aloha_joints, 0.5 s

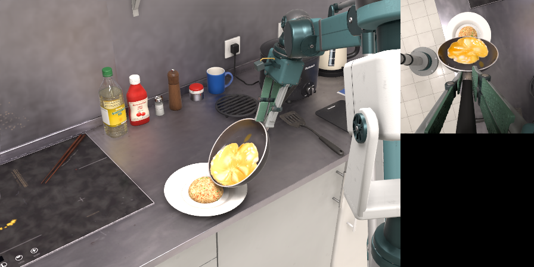R joints 30 25 116 15 94 77, 779 -345 235, 7 25 -97, 96 -28 -1, 27. Torso joints 191. Camera -216 584 1081, 69 -47 -55, -58 -81 -4
[0.525, 0.437, 2.030, 0.256, 1.638, 1.344, 0.17, 0.191]

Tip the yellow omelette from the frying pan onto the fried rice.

[0.396, 0.371, 1.957, 0.074, 1.581, 1.458, 0.00, 0.191]
